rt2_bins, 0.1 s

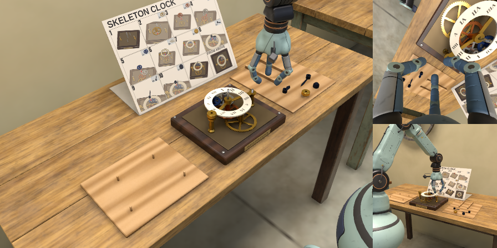R 364 -244 146, 1 1 -100, 99 -14 1, 41, tips 0 -29 146, 24 14 146, -25 14 147. Base. Camera 60 620 758, 42 -62 -66, -84 -54 -3

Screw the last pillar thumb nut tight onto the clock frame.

0 121 112 123 128 129 144 182 128 128 128 128 128 128 128 128 128 128 128 128
